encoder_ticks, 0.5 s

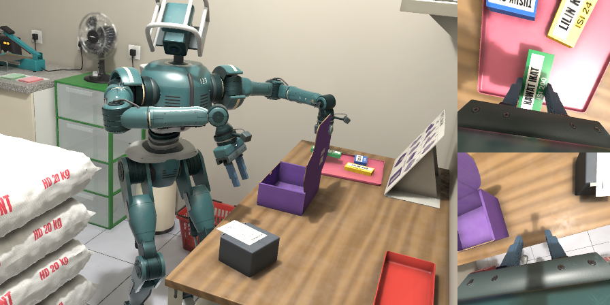R joints 90 25 -84 86 -97 73 -148, 561 -28 973, 29 29 -91, 52 -85 -10, 45. L joints 111 115 -109 108 -103 87 -145, 267 588 888, 11 9 -99, 66 -76 0, 44. Torso joints 351. Base. Camera 1725 -811 1569, -79 50 -34, 51 86 8
3075,2329,1095,3026,942,2880,362,45,3313,3352,813,3273,881,3033,401,44,351,0,0,2048

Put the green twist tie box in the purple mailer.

3075,2329,1096,3026,942,2880,362,45,3344,3280,918,3394,954,3188,566,34,351,0,0,2048
